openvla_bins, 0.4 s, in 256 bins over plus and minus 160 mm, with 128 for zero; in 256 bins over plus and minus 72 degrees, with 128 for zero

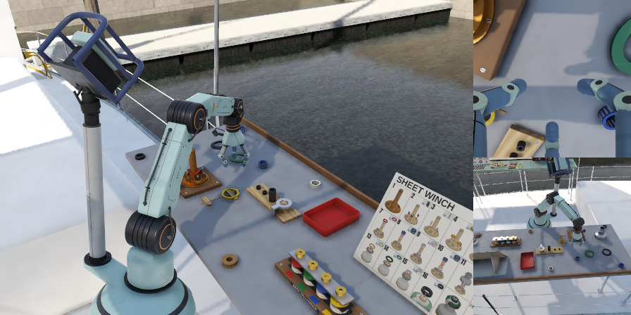R -8 15 1765, 5 87 49, 86 -28 42, 68, tips 0 -42 147, 37 21 147, -36 21 147. Base. Camera 941, -5 -87 -49

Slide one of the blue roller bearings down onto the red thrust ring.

128 128 128 128 128 128 123 128 128 128 128 128 128 128 128 128 148 161 128
